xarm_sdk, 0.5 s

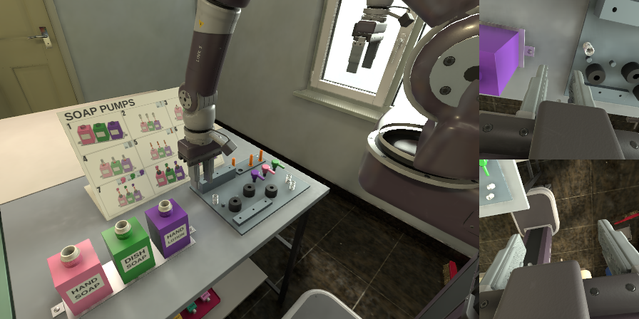R 349 -275 362, 0 -1 -100, 0 -100 1, 94. L 451 258 122, -1 1 -100, -1 -100 -1, 30. Base. Camera 35 536 519, 59 -59 -55, -68 -73 5
right.set_servo_cartesian([349.1, -275.4, 361.5, 179.7, 0.1, 0.0])
right.set_gripper_position(850)
left.set_servo_cartesian([451.2, 257.7, 121.9, -179.4, 0.3, -0.6])
left.set_gripper_position(269)
base.move(0.0, 0.0, 0.0)

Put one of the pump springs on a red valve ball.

right.set_servo_cartesian([348.8, -275.7, 361.5, 179.7, 0.1, 0.0])
left.set_servo_cartesian([461.0, 204.9, 58.5, -179.9, 0.0, -0.6])
base.move(-0.2, 0.0, 0.0)
